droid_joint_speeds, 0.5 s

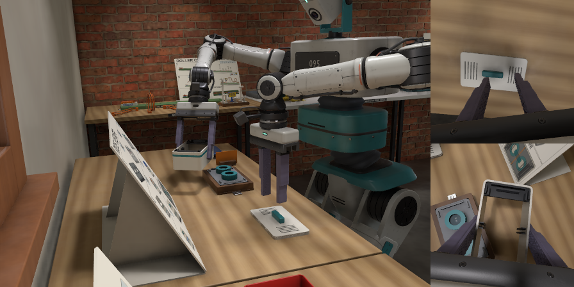R joints 111 43 -119 108 -85 46 11, 513 -118 96, 28 34 -90, 78 -63 1, 87. L joints 98 49 -103 106 -87 82 -120, 450 224 67, 0 0 -100, 7 -100 0, 50. Torso joints 317. Base. Camera 965 995 416, -42 -88 -23, -90 44 -4

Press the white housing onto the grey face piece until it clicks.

[-0.07, 0.04, 0.11, 0.24, 0.16, 0.04, -0.58, 0.40, 0.01, 0.09, -0.07, -0.02, 0.00, -0.05, 1.46, 0.61, -0.003, 0.000, 0.000, 0.000]
